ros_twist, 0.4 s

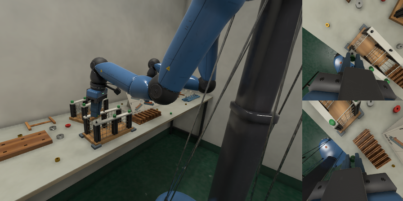R 353 -262 182, 14 8 -99, 49 -87 0, 17. L 538 19 171, 16 0 -99, 0 -100 0, 17. Base. Camera 182 565 439, 16 -94 -30, -98 -19 7

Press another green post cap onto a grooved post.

right_twist: {linear: {x: 0.000, y: 0.000, z: 0.000}, angular: {x: 0.00, y: 0.00, z: 0.00}}
right_gripper: {position: 0.000}
left_twist: {linear: {x: 0.000, y: -0.002, z: -0.023}, angular: {x: 0.00, y: 0.00, z: 0.00}}
left_gripper: {position: 0.000}
cmd_vel: {linear: {x: 0.000, y: 0.000}, angular: {z: 0.000}}
